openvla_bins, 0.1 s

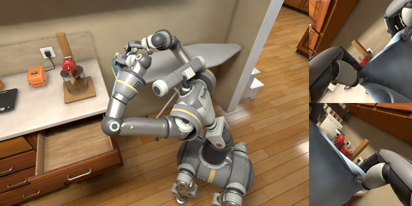R -154 -283 1089, -51 54 67, -84 -47 -26, 0, tips 14 35 103, 18 48 106, 3 45 104, -10 41 102, -23 42 92. L -180 -198 982, -41 37 83, 68 74 0, 0, tips 12 -33 104, 14 -45 105, 6 -38 53, -9 -36 47, -18 -35 42. Camera 1768, 0 -71 -71

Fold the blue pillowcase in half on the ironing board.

139 115 137 127 134 133 0 128 128 128 128 128 128 128 128 128 128 128 128 128 128 128 135 114 139 131 134 139 0 128 128 128 128 128 128 128 128 128 128 128 128 128 128 128
